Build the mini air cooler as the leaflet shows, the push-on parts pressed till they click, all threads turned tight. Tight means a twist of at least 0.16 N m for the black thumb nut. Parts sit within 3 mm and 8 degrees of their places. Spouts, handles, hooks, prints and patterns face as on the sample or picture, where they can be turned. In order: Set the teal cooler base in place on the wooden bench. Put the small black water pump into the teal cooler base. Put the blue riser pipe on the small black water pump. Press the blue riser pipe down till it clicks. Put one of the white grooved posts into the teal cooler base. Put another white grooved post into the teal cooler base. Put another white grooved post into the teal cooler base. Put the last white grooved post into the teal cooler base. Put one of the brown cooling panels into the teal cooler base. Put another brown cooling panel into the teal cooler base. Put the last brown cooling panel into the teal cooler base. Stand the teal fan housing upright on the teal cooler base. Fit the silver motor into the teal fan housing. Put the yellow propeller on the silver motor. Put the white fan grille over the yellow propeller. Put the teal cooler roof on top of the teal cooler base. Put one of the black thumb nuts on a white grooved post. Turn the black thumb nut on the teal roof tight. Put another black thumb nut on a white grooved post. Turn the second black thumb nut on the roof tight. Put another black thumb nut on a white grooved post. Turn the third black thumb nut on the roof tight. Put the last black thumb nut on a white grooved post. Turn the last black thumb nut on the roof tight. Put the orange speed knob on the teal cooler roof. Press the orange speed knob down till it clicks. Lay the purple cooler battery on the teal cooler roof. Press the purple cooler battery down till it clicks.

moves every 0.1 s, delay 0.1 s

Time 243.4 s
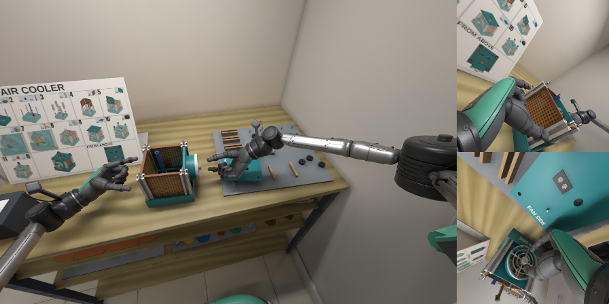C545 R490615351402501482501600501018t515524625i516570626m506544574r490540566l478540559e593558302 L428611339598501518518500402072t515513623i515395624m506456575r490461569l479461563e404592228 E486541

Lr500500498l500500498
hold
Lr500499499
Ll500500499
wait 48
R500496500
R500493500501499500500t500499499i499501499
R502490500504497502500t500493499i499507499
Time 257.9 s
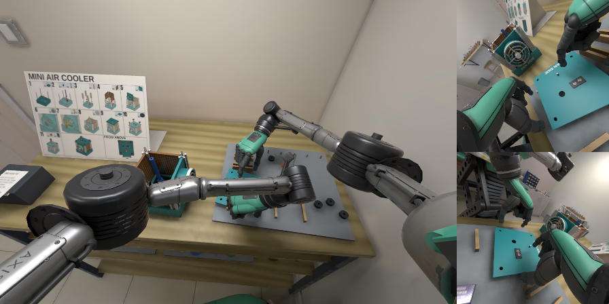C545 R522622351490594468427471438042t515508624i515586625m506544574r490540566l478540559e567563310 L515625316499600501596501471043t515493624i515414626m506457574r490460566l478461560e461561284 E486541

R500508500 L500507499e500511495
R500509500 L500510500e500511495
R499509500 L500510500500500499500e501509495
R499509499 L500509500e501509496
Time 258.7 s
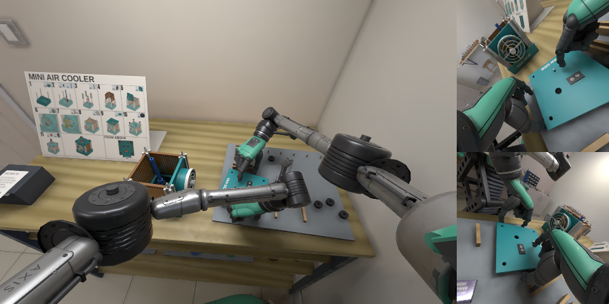C545 R521628351491594468427471438042t515508624i515586625m506544574r490540566l478540559e564565310 L515630316500600500596500471043t515493624i515414626m506457574r490460566l478461560e461568281 E486541

R499500496 L501500504
R498500497 L501500504t501500500
R499500498 L501500504i502501500
Lt502498500i502502500
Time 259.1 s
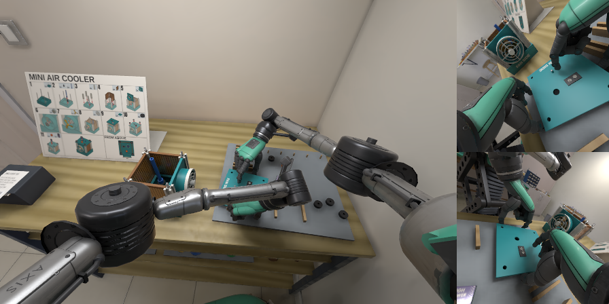C545 R521628349491594468427472438044t514506624i515586625m506544574r490540566l478540559e566565309 L515630317500600500596500471043t513493624i514413625m506457574r490460566l478461560e462567281 E486541

R500500499t502503500 Lt503487500i502512500m500500498r500500498l501500498
Rt503504501 L500500502500500500500t504477498i503522498m500500497r500500497
Rt504505501 Lt503480498i502519498m500500497r500500497l501500497
Rt504506501 Lt504493499i501505499m500500497r500500497
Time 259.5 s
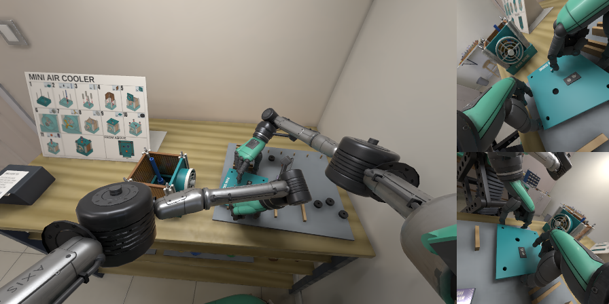C545 R521628349491594468427472438047t513503624i515586625m506544574r490540566l478540559e567566309 L515630318500600500596500471029t512484624i515424625m506457573r490460564l479461558e463567281 E486541

Rt505508501 Lt504506501i500492501m500500497r500500497l501500497
R500501498t505509501 L500499502t504509501i499490501m500500497r500500497
R499500497 L500499503t504509501i499491501m500500497r500500497l500500498
R499499496t506509500 L501497503t504507501i500493501r499499499l500499499
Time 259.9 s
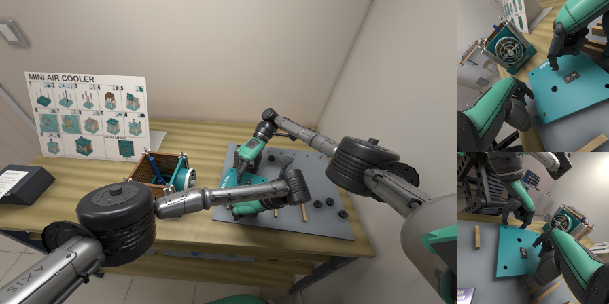C545 R521628349491594468427472437046t513504624i515586625m506544574r490540566l478540559e567566309 L515631318500600500596500471025t511481624i516425625m506457569r490460561l480461555e463567281 E486541

R499496496t506510500 L501495503t504506501i500494501
R499492497t507512500 L501490503i500494500m500500501r500499501l500499501
R499487498t507514500 L500486503t505505500m500500503r500500502l500500502e499491505
R499484498t508515500 L500483503i500494500r500500503e499485507
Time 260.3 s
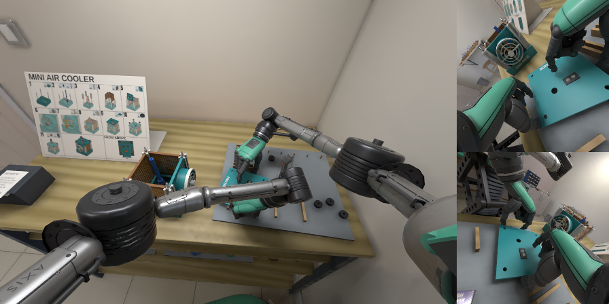C545 R521627348491594468427472437048t513502624i515586625m506544574r490540566l478540559e569566308 L516629318500600499596500471031t510486624i515421626m506457567r490459560l479460554e463567281 E486541

R499483498t508515500 L499482503i501494500m500500503l500501502e500482509
R499486497t508516500 L500485502t506505501r500500502e499485506
R499491497t509517500 L500490502m500500502e500490504
R499495497t509517500 L500494503t506506501r500500501l501500501
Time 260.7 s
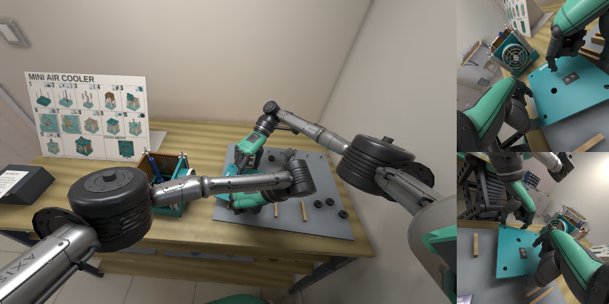C545 R521621348491594469427472437047t513503624i515586625m506544574r490540566l478540559e572564308 L516623318500600499596500471032t509486624i514421625m506457571r490459563l478461557e462561284 E486541

Rt509518500 Lr500500501
hold
Rt509519500
Rt510520499 Lm500500501
B500503496
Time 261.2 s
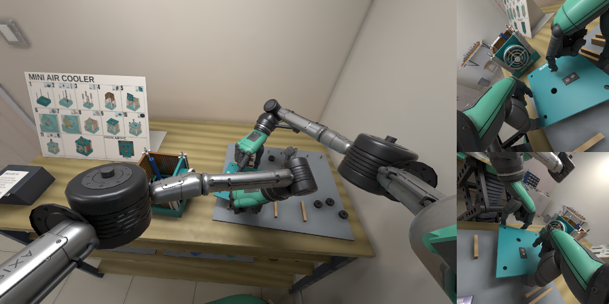C545 R521620348491594469427472437046t514504624i515586625m506544574r490540566l478540559e573564308 L516622318500600499596500471032t509486624i514421625m506457572r490460564l479461558e462560284 E486541

Rt510520499 B500513486
Rt510521499 Ll500500501 B500527472
Rt509521499 Li501494500 B500541457
B500551447
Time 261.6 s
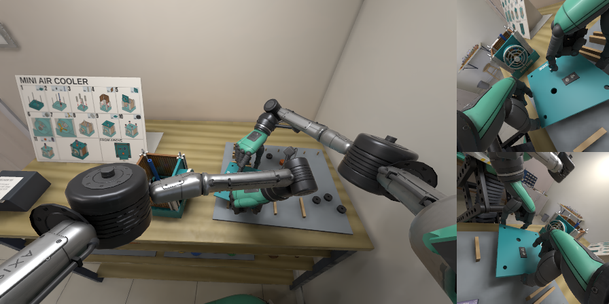C545 R520620348490594468427471437045t514505624i515586625m506544574r490540566l478540559e571563308 L515622318499600499596501471032t509486624i514421625m506457573r490460564l479461558e460560284 E486541

Rt508522499 B500557440
B500558439
B501554442
Rt508522498 B501546451
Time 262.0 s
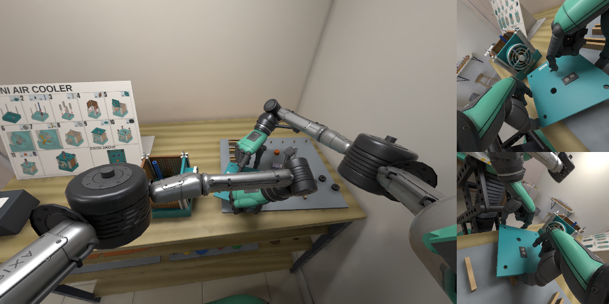C545 R521619349491595469427472437044t513506624i515586625m506544574r490540566l478540559e574564311 L516622318500600499596500471033t509486624i514420625m506457573r490460564l479461559e464560285 E486541

B500534463
Rt507522498 B500520478
hold
hold
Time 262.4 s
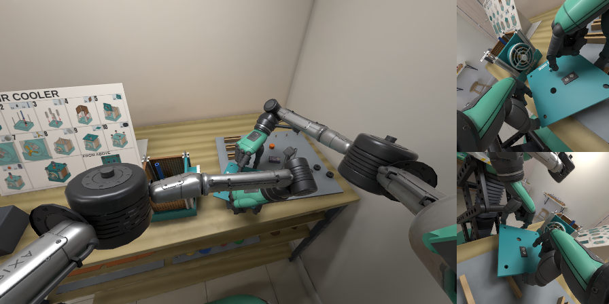C545 R521619349491595469427473437042t512508624i515586625m506544574r490540566l478540559e574563309 L516622318500600499596500471033t509486624i513420625m506457573r490460564l479461559e463560285 E486541

hold
hold
hold
hold
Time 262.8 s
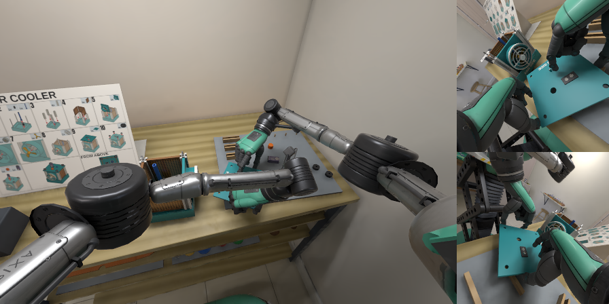C545 R521620349491594469427472437042t512508624i515586625m506544574r490540566l478540559e572563308 L515622318499600499596500471033t509486624i513420625m506457573r490460564l479461559e461560284 E486541

Rt509520499
hold
hold
hold
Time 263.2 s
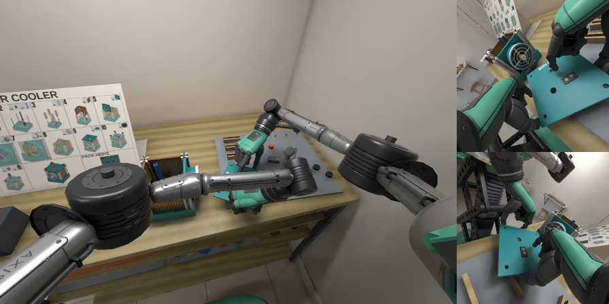C545 R521620349491595469427472437042t512508624i515586625m506544574r490540566l478540559e573563308 L516622318500600499596500471033t509486624i513420625m506457573r490460564l479461559e462560284 E486541

R498496498499502501500 L498494505501502500500
R499492500499505501500 L496489508501504500500
R501484503499510501500 L494481512501509500500
R502477506498514500500 L491474516501513501500
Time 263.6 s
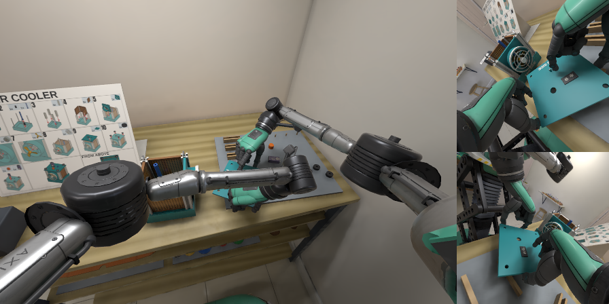C545 R521617350489595469425472440042t512508624i515586625m506544574r490540566l478540559e574563308 L515620319499600499595500468033t509486624i513420625m506457573r490460564l479461559e461559285 E486541

R502469508498518501500 L486467520501517501500
R499465509498520501500 L482462523500520501500
R495463509499521501500 L478460524500521500500e466469508
R490462508499521501500 L475460523501521500500e462466505
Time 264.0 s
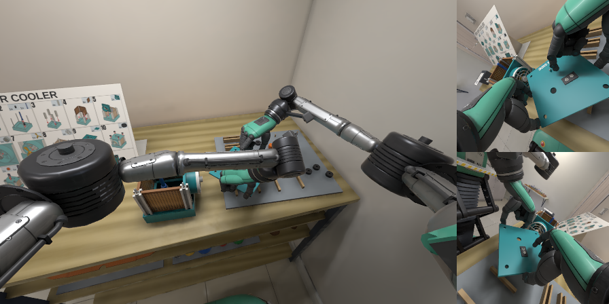C545 R522606354482594472413471460041t512509624i515586625m506544574r490540566l478540559e583561306 L508607326498600498584501446033t509486624i513420625m506457573r490460564l479461559e452552288 E486541

R484465505499522501500 L470464522501521500500e458460502
R478468504499522501500t508518499 L465468521501521500500e454463497
R470474501499521501500t508518499 L459473520500521500500e449471491
R464477500499520501500 L455476518500521500500e447480485
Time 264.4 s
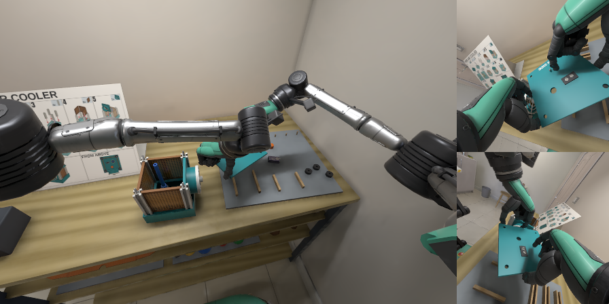C545 R516593358474594478405471487041t512509624i515586625m506544574r490540566l478540559e591558303 L495595334497600499566502425033t509486624i513420625m506457573r490460564l479461559e435538289 E486541

R459483498499519501500t508517499 L452482517501520499500e447485480
R457487498500520501500 L451486516501520499500e447494475
R455492496500520501500e500496502 L451491515501520499500e449500471
R453495494500520501500t508516499 L451494514500520500500
